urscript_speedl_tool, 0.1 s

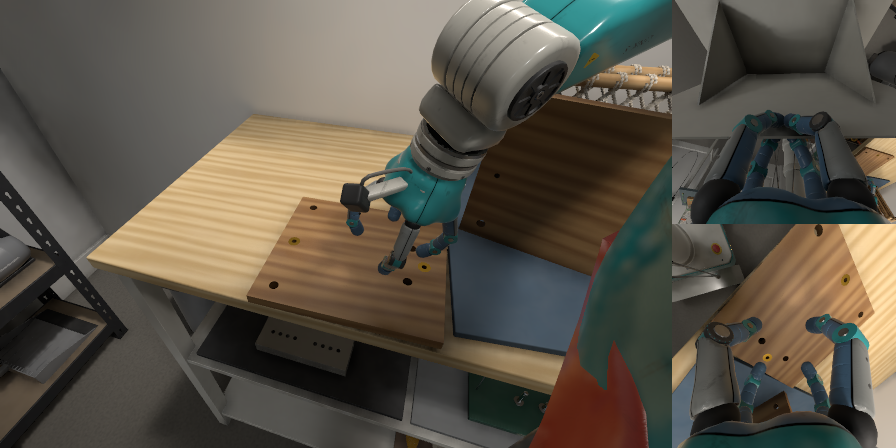R 66 274 279, -22 96 18, 24 -12 96, 66, tips 0 -40 123, 39 0 123, 0 39 123, -40 0 123. L -504 31 -255, 5 100 0, -78 4 63, 2, tips 0 9 121, 8 0 122, 0 -7 122, -7 0 122. Base. Head -46 42. Camera 370, 0 67 74, 100 0 0

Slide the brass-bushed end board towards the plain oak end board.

speedl(in_tool([0.000, 0.000, 0.000, 0.00, 0.00, 0.00]), a=5) # right
rq_move(123) # right
set_thumb([0.000, 0.000, 0.000]) # right
set_index([0.000, 0.000, 0.000]) # right
set_middle([0.000, 0.000, 0.000]) # right
set_ring([0.000, 0.000, 0.000]) # right
speedl(in_tool([0.084, -0.040, -0.008, 0.00, -0.02, -0.28]), a=5) # left
rq_move(255) # left
set_thumb([0.000, 0.000, 0.000]) # left
set_index([0.000, 0.000, 0.000]) # left
set_middle([0.000, 0.000, 0.000]) # left
set_ring([0.000, 0.000, 0.000]) # left
set_base([0.000, 0.000, 0.00])
set_head([0.00, 0.00])
